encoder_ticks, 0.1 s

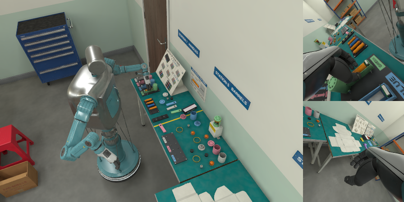R joints -22 50 63 132 59 -101 23, 287 -521 330, 1 0 -100, 91 -42 1, 38, tips 15 20 125, 21 73 125, 4 73 125. L joints -13 40 26 83 85 -83 -89, 294 466 49, 4 -7 -100, -50 86 -8, 20, tips 15 -29 124, 21 -63 125, 5 -64 125. Torso joints 398. Base. Camera 712 -1126 1536, -17 68 -71, 98 17 -7
1803,2614,2763,3551,2717,899,2307,38,15,20,125,21,73,125,4,73,125,1899,2505,2346,2991,3017,1105,1035,20,15,-29,124,21,-63,125,5,-64,125,398,0,0,2048

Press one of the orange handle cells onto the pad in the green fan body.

1803,2614,2763,3551,2717,899,2306,38,15,20,125,21,73,125,4,74,125,1896,2519,2335,3025,2988,1110,1081,12,15,-33,124,21,-60,125,5,-59,125,398,0,0,2048
